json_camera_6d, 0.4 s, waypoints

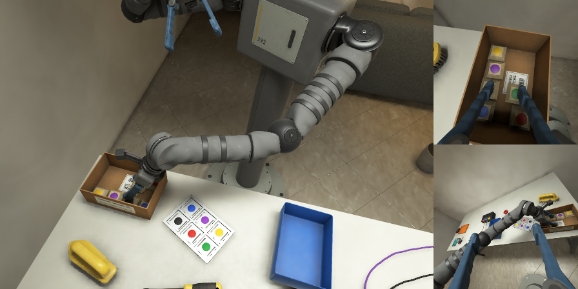R -64 -279 733, 16 98 -13, -94 19 30, 124. L -268 137 901, -54 48 70, 23 -71 66, 57. Camera 853, 7 -62 -78
{"right": {"position": [-0.064, -0.279, 0.733], "rotation": [-0.313, -0.073, -0.947, -0.936, 0.191, 0.295], "gripper": 0.124}, "left": {"position": [-0.268, 0.137, 0.901], "rotation": [-0.814, -0.513, -0.275, 0.225, -0.713, 0.664], "gripper": 0.057}}

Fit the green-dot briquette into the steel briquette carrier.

{"right": {"position": [-0.064, -0.279, 0.733], "rotation": [-0.314, -0.073, -0.947, -0.936, 0.191, 0.295], "gripper": 0.124}, "left": {"position": [-0.270, 0.116, 0.920], "rotation": [-0.872, -0.455, -0.178, 0.262, -0.742, 0.617], "gripper": 0.057}}
